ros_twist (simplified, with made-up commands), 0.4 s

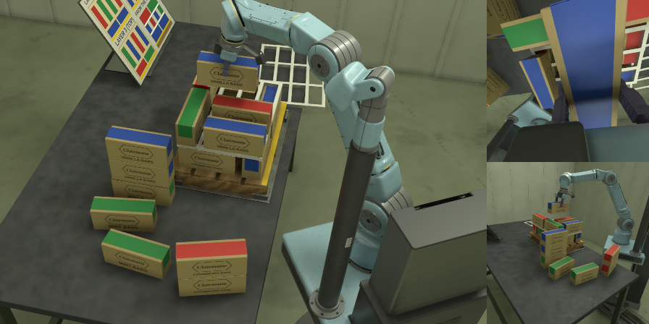R 566 260 1068, 8 15 -99, 88 -48 0, 57. Base. Camera -735 663 2072, 66 -24 -71, -31 -95 3

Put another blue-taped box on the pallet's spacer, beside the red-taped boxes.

twist: {linear: {x: 0.089, y: -0.161, z: -0.141}, angular: {x: 0.01, y: 0.01, z: -0.05}}
gripper: {position: 0.047}
cmd_vel: {linear: {x: 0.000, y: 0.000}, angular: {z: 0.000}}
